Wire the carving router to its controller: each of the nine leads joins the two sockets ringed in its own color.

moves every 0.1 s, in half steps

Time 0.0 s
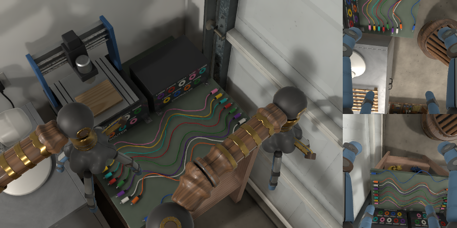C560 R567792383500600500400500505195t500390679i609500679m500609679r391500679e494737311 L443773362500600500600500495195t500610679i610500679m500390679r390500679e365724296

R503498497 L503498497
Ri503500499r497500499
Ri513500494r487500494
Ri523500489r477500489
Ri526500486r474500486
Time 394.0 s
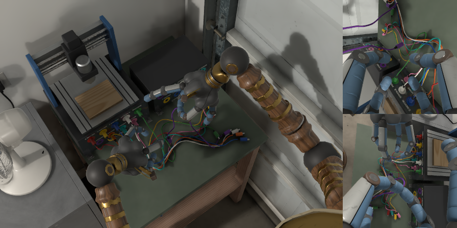C560 R499795423444582493501509600000t500496662i615500677m500513661r384500677e608796377 L472832409544564563532554422062t500541679i540500679m500460679r460500679e476821272

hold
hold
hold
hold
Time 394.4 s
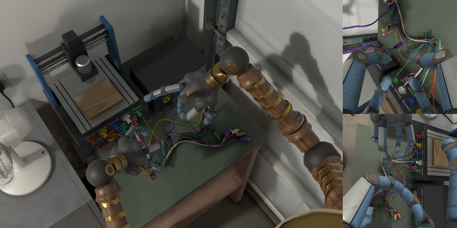C560 R499795423444582493501509600000t500496662i615500677m500513661r384500677e608796377 L472832409544564563532554422062t500541679i540500679m500460679r460500679e476821272

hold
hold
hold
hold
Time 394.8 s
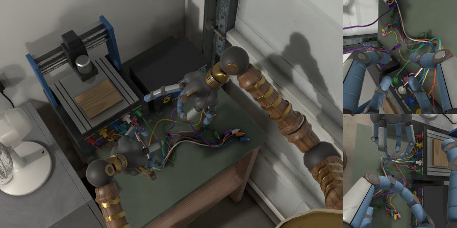C560 R499795423444582493501509600000t500496662i615500677m500513661r384500677e608796377 L472832409544564563532554422062t500541679i540500679m500460679r460500679e476821272

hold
R500488496 L502486499
R500478496 L507474501
R498474496 L507470501
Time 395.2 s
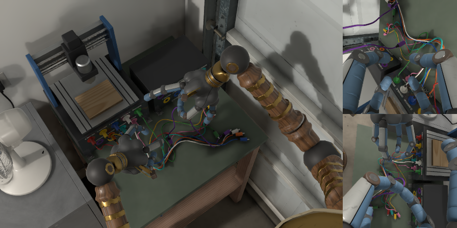C560 R499793422444582493501509600000t500496662i615500677m500513661r384500677e608795378 L472829409543564563532554422062t500541679i540500679m500460679r460500679e475820273

R499474498 L507472501
R499474498 L508472503
R498476496 L508472503
R500476496 L504482500
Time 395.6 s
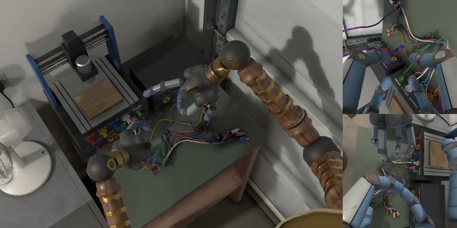C560 R499788423444582493501509600000t500496662i615500677m500513661r384500677e607793380 L474824410543565563532554422062t500541679i540500679m500460679r460500679e475819275

R500476496
R500484496 L500498496
hold
hold
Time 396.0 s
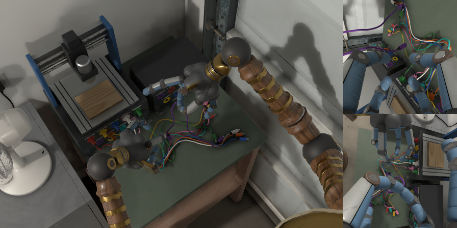C560 R499785422444582493501509600000t500496662i615500677m500513661r384500677e607791382 L474823410543564563532554422062t500541679i540500679m500460679r460500679e475819275

R499498498
hold
hold
hold
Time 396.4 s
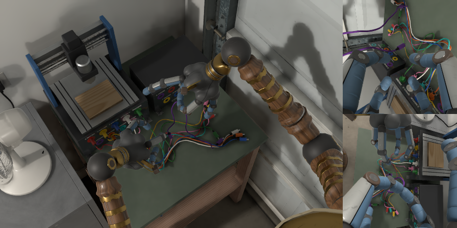C560 R499785423444582493501509600000t500496662i615500677m500513661r384500677e607791382 L474823410544564563532554422062t500541679i540500679m500460679r460500679e475819275

hold
hold
hold
hold
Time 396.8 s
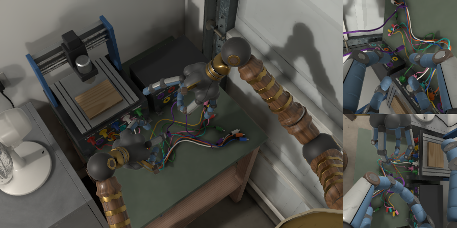C560 R499785423444582493501509600000t500496662i615500677m500513661r384500677e607791382 L474823410544564563532554422062t500541679i540500679m500460679r460500679e475819275

hold
hold
hold
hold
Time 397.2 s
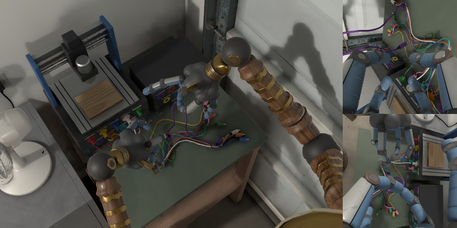C560 R499785423444582493501509600000t500496662i615500677m500513661r384500677e607791382 L474823410544564563532554422062t500541679i540500679m500460679r460500679e475819275

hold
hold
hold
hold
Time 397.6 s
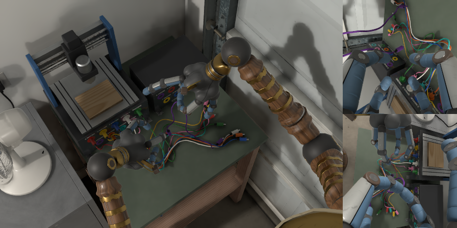C560 R499785423444582493501509600000t500496662i615500677m500513661r384500677e607791382 L474823410544564563532554422062t500541679i540500679m500460679r460500679e475819275

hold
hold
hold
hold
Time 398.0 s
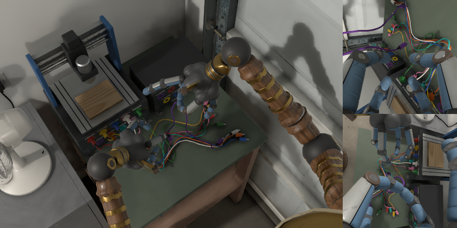C560 R499785423444582493501509600000t500496662i615500677m500513661r384500677e607791382 L474823410544564563532554422062t500541679i540500679m500460679r460500679e475819275

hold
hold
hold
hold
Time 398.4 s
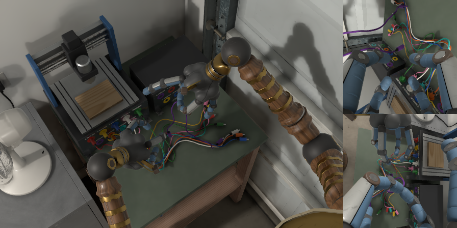C560 R499785423444582493501509600000t500496662i615500677m500513661r384500677e607791382 L474823410544564563532554422062t500541679i540500679m500460679r460500679e475819275

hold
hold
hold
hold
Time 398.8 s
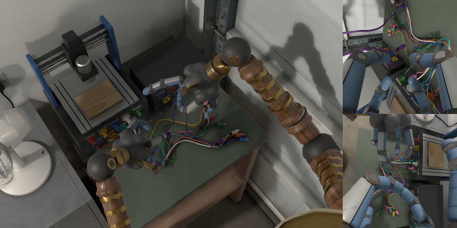C560 R499785423444582493501509600000t500496662i615500677m500513661r384500677e607791382 L474823410544564563532554422062t500541679i540500679m500460679r460500679e475819275

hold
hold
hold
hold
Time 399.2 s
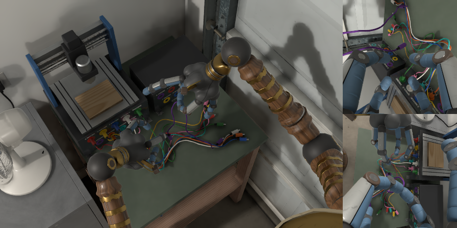C560 R499785423444582493501509600000t500496662i615500677m500513661r384500677e607791382 L474823410544564563532554422062t500541679i540500679m500460679r460500679e475819275

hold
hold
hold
L512518508486510502500
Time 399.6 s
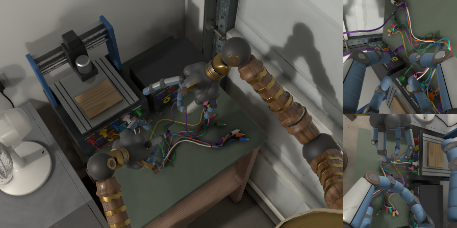C560 R499785423444582493501509600000t500496662i615500677m500513661r384500677e607791382 L474823410544564563532554422062t500541679i540500679m500460679r460500679e475819275

L525538517470518507500
L528540525468518507500
L527536521472516506500
L525526517480512504500
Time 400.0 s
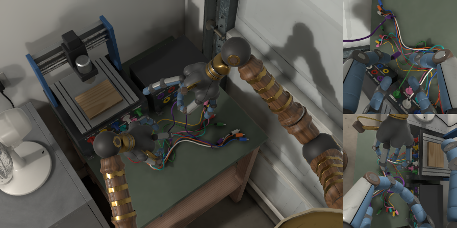C560 R499785423444582493501509600000t500496662i615500677m500513661r384500677e607791382 L480832415548578541519537409062t500541679i540500679m500460679r460500679e472809289

L525518517486508504500t500497500i496500500m500502500r502500500
L525514517491506504500t500492500i491500500m500508500r508500500
L524510520495504502500t500488500i487500500m500511500r511500500
L524510520496502502500t500488500i487500499m500512500r512500500
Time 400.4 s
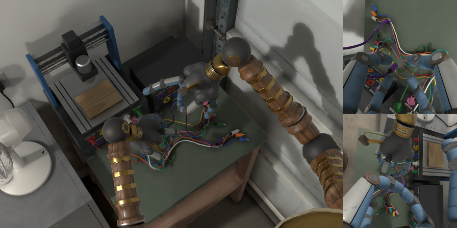C560 R499785422444582493501509600000t500496662i615500677m500513661r384500677e606791382 L486836419548582532513530405048t500533679i533500680m500466679r466500679e472803296

L521510519t500495500i493500499m500505500r505500500
L513504510t500495500i494500500m500505500r505500500
L504500500500500500500t500495500i495500500m500505500r505500500
L500498496t500495500i495500500m500505500r505500500
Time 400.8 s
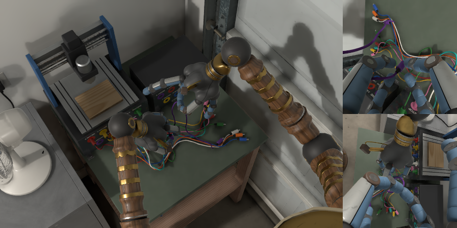C560 R499785423444582493501509600000t500496662i615500677m500513661r384500677e606791382 L489838422547582531512528405031t500524679i524500679m500474679r474500679e473801299

Lt500495500i494500500m500506500r506500500
Lt500495500i495500500m500506500r505500500
Lt500495500i494500500m500506500r506500500
Lt500495500i494500500m500506500r506500500
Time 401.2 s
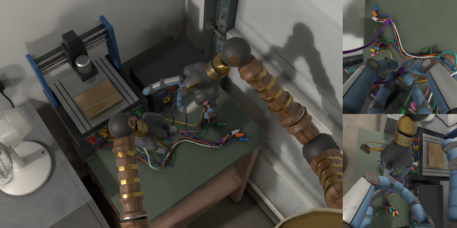C560 R499785423444582493501509600000t500496662i615500677m500513661r384500677e606791382 L489838422547582531512528405018t500518679i517500679m500480679r480500679e473801299

Lt500495500i494500500m500506500r506500500
Lt500494499i493500499m500506499r506500499
Lt500495497i492500496m500507496r508500496
Lt500488492i481500487m500519488r520500488
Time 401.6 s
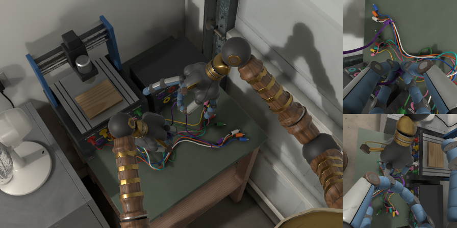C560 R499785423444582493501509600000t500496662i615500677m500513661r384500677e606791382 L489838422547582531512528405011t500515680i514500680m500484680r483500680e473801299

Lt500481487i471500479m500529480r530500479
Lt500479486i469499477m500530478r532500477
Lm500529479
Lm500529480r531501478
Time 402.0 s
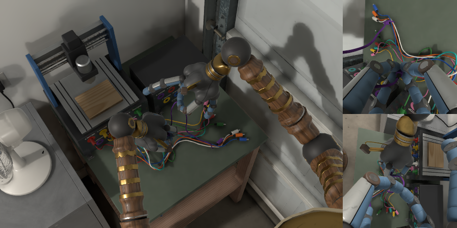C560 R499785423444582493501509600000t500496662i615500677m500513661r384500677e606791382 L489838422547582531512528405008t500513678i512500678m500486678r485500679e473801299

hold
Li470499479
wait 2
R500500496t500499498i508500496m500496496r492500496
R500504496t500487500i517500491m500506499r480500489 L498496496502502504500
R498508496t500481501i525500485m500513502r480500488 L488488492503514521500
R499510498t500483502i517500489r484500489 L475482489504524540500i469500478m500530479r531500478
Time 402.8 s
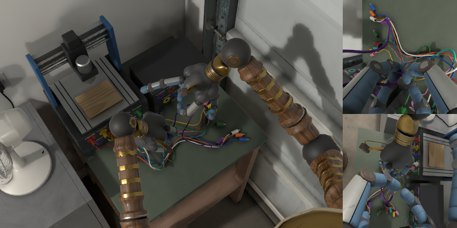C560 R498786422443582493501509600013t500485661i632500668m500517660r368500668e607792381 L488838422543585530506530405008t500513678i512501678m500486678r485500679e473801299

R501508497t500490501i514500489r486500489 L470480487506528548500
L469480485507530550500
L469480485507530550500
L471482484507528550500
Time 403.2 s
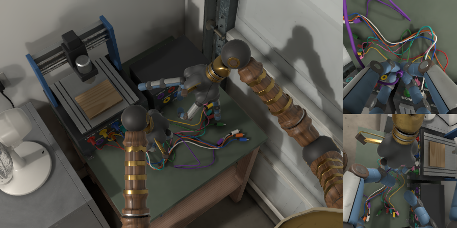C560 R499788423443582493501509600031t500475662i645500658m500525663r355500658e607793380 L480834419516595528474531409008t500513678i512501678m500486678r485500679e470800300

L469484485507528550500
L471486484505528550500
L469492485505528550500
L469498483507528550500
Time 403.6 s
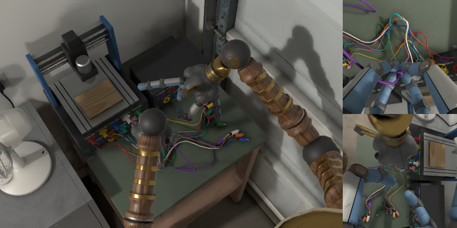C560 R499788423443582493501509600031t500475662i646500658m500525663r354500658e607793380 L472831417487594532445520419008t500513678i512501678m500486678r485500679e468802297

L466508482507528550500
L467516480507530550500
L465522480507530550500e483530453
L462526479507528550500
